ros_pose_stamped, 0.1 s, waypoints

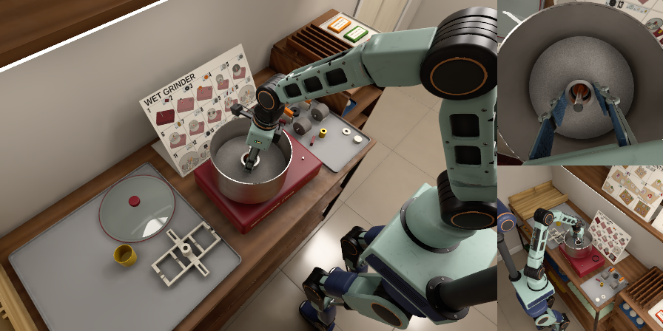R 500 172 176, 12 8 -99, 53 -85 0, 55. Base. Camera 158 552 926, 37 -40 -84, -69 -72 4
pose: {position: {x: 0.4996, y: 0.1723, z: 0.1759}, orientation: {x: -0.958, y: -0.277, z: -0.071, w: 0.022}}
gripper: {position: 0.0554}
base: {forward: 0.0000, left: 0.0000, turn_left: 0.000}

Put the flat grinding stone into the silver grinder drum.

pose: {position: {x: 0.4984, y: 0.1726, z: 0.1709}, orientation: {x: -0.958, y: -0.278, z: -0.072, w: 0.023}}
gripper: {position: 0.0438}
base: {forward: 0.0000, left: -0.0001, turn_left: 0.000}
